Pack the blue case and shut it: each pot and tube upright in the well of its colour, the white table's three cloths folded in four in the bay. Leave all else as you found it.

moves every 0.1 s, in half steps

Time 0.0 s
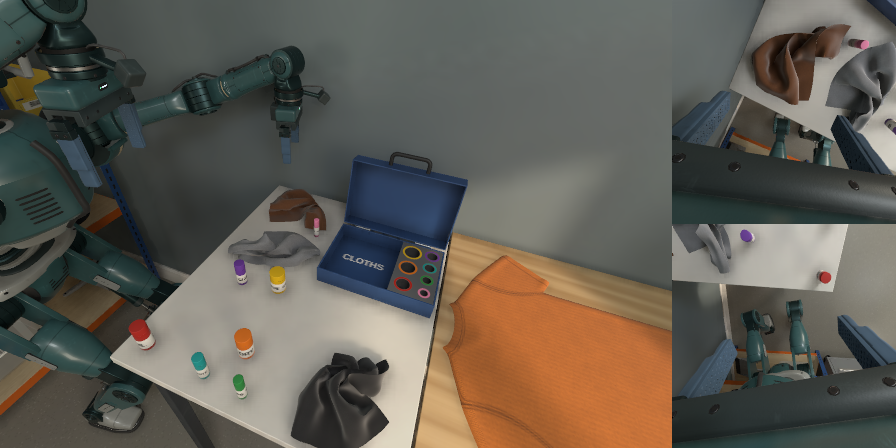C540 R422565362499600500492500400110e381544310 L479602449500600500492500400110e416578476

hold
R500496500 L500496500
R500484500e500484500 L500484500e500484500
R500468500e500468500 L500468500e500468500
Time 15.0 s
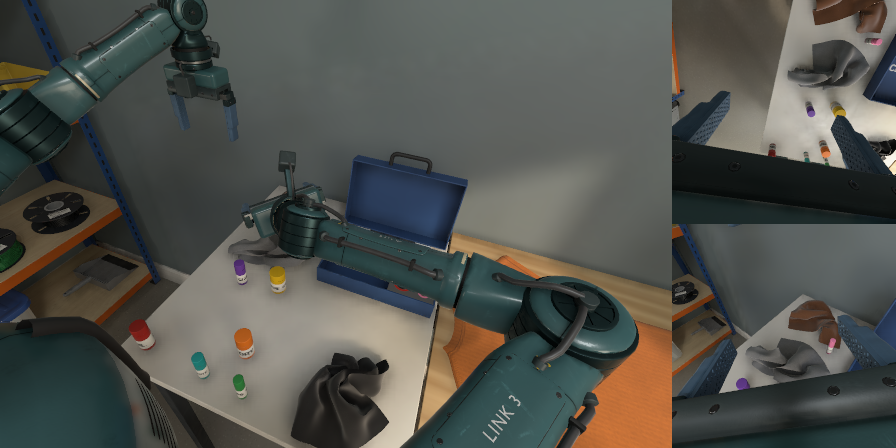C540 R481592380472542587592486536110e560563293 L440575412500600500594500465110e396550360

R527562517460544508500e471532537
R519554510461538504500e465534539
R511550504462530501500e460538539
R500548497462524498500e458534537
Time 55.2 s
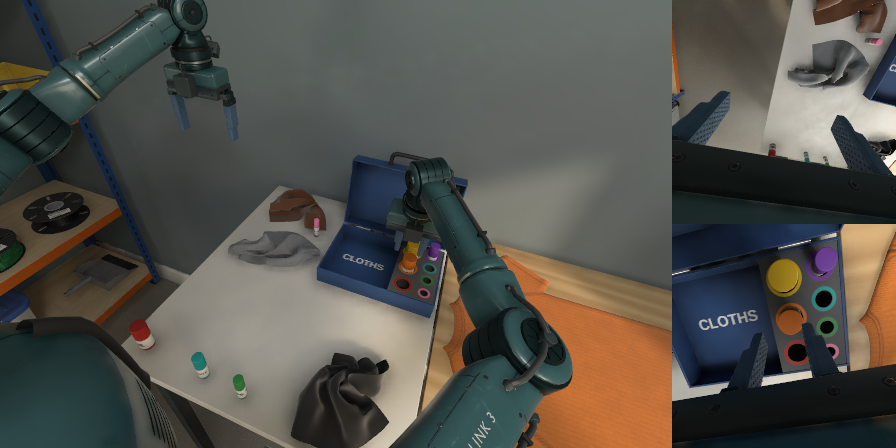C540 R549622380507598520595500467039e557580296 L440575413500600500594500465110e396550360

R431482458500478500500
R427496456498478501500
R424502456498478501500
R422502456498478501500e510502487
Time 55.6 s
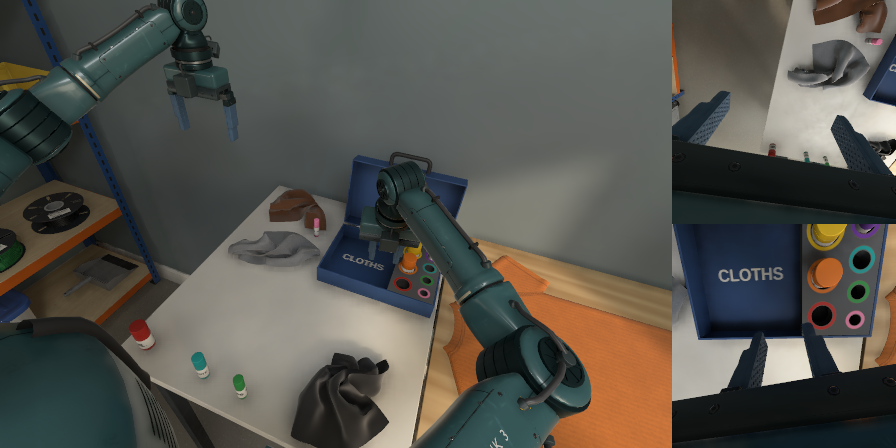C540 R533621370503598521599500483039e560582292 L440575413500600500594500465110e396550360

R423500455500478500500e506500492
R424500456500478500500
R423500455498478501500
R423500455498478501500
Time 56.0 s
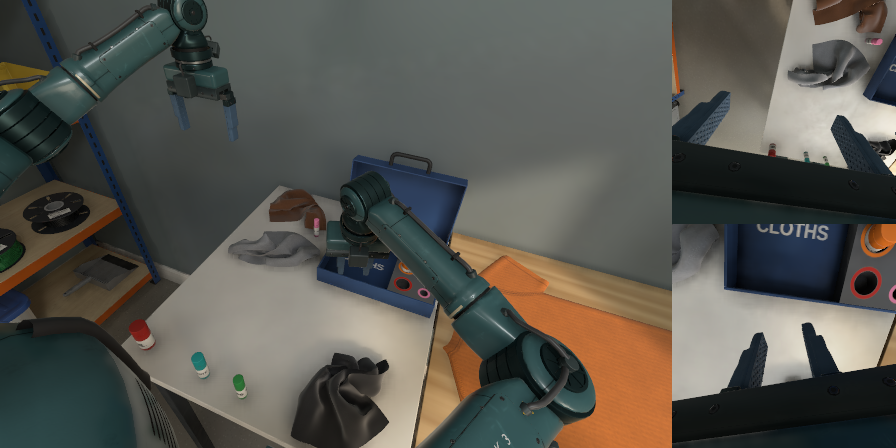C540 R517620360500598521600500500039e561583291 L440575412500600500594500465110e396550360

R423500455498476501500
R423500455500476500500
R424500456500478500500
R423500455500478500500
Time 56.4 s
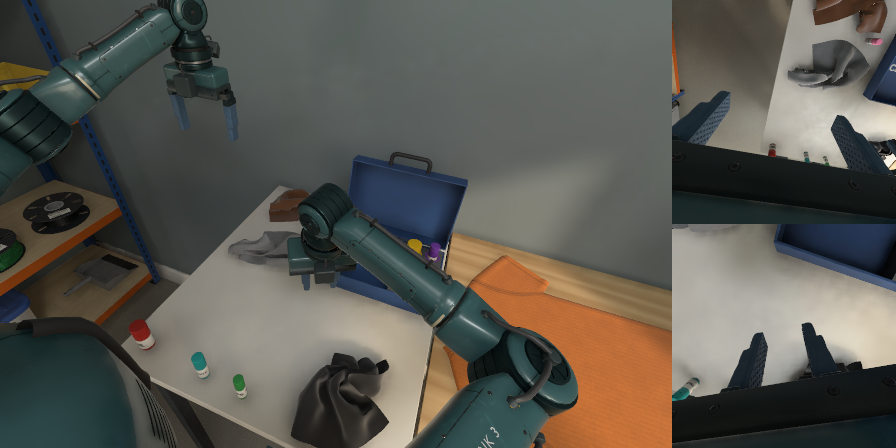C540 R500620351496598521599500517039e559585293 L440575412500600500594500465110e396550360

R423500455498478501500
R423500455498478501500
R424500456500478500500
R423500455500478500500
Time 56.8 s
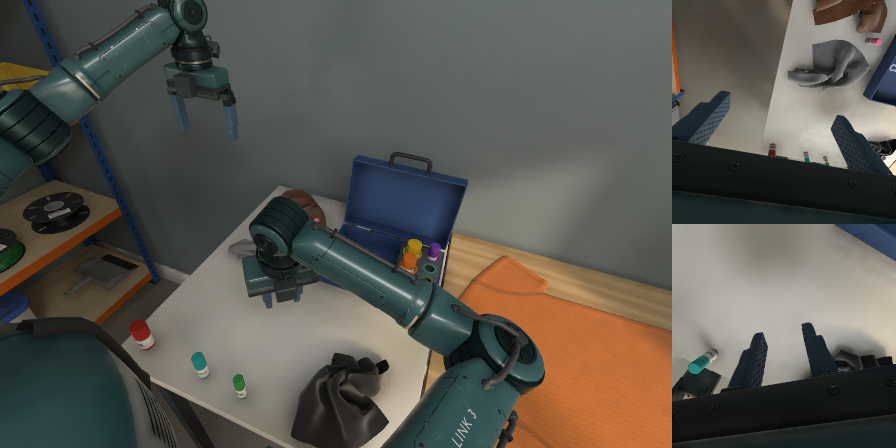C540 R484620341493598520594500533039e553586298 L440575412500600500594500465110e396550360

R423500455500478500500e463500534
R424500456500478500500e463498534
R424500456498476501500
R423500455498478501500
